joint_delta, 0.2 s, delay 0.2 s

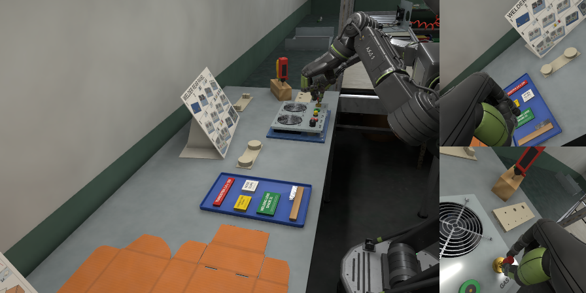R joints 86 65 -96 122 47 -103 115, 440 -364 96, 4 -8 -100, 49 -87 9, 2, tips 15 33 125, 16 57 126, 6 44 66, -10 41 60, -21 40 54. L joints 109 67 -69 123 88 -97 54, 401 264 330, -1 -1 -100, -100 1 1, 0, tips 21 -44 81, 17 -48 125, 6 -44 74, -10 -40 66, -23 -39 59. Torso joints 422. Base. Camera 313 1245 690, 34 -82 -47, -94 -35 -7

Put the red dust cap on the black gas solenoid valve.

R490499496499491507506498t500509498i501492497m500500500r500500500l500500500 Lt500500500i500500500m500499500r500500500l500500500 B500500500
